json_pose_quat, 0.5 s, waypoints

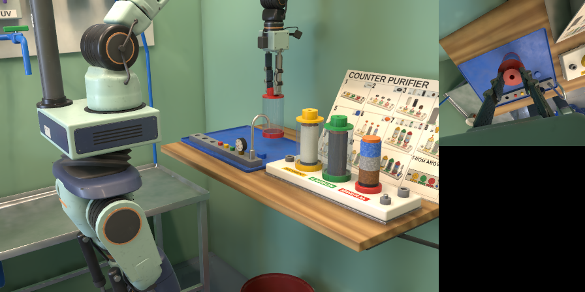R 615 96 203, -1 0 -100, -15 -99 0, 39. Base. Camera -385 -1095 479, 52 80 -29, 83 -56 -3
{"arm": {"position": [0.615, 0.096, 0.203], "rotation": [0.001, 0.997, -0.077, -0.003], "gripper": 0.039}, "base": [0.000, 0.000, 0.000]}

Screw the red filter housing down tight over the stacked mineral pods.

{"arm": {"position": [0.582, 0.067, 0.310], "rotation": [0.001, 1.000, 0.014, -0.002], "gripper": 0.030}}
